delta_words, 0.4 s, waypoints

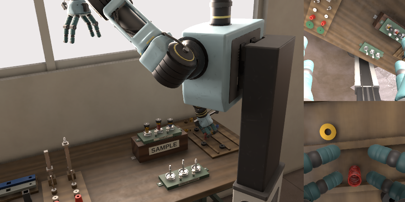R 264 747 1334, 32 94 11, 31 0 -95, 28, tips 19 -22 109, 19 22 109, -19 22 109, -19 -22 109. L -273 171 1114, 0 100 0, 60 0 80, 112, tips 19 66 131, 19 -66 131, -19 -66 131, -19 66 131. Base. Camera 777, -2 37 93, 100 5 0

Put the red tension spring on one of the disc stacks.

R down 2 near 1 cw 1 close 13t500508500i500492500m500492500r500508500 L right 0 B500500500
